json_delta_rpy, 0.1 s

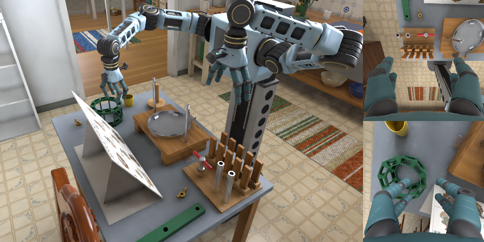R 582 -188 141, -1 0 -100, -38 92 0, 47, tips 19 -31 131, 19 32 131, -19 32 131, -19 -32 131. L 401 302 361, 0 0 -100, 0 -100 0, 112, tips 19 66 131, 19 -66 131, -19 -66 131, -19 66 131. Base. Camera 908 786 734, -47 -66 -59, -83 56 4

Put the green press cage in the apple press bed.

{"right": {"grip": 0.37, "thumb": {"thumb_x": 0.0, "thumb_y": -3.7, "thumb_z": 1.0}, "index": {"index_x": 0.0, "index_y": 4.8, "index_z": 1.0}, "middle": {"middle_x": 0.0, "middle_y": 4.8, "middle_z": 1.0}, "ring": {"ring_x": 0.0, "ring_y": -4.8, "ring_z": 1.0}}}
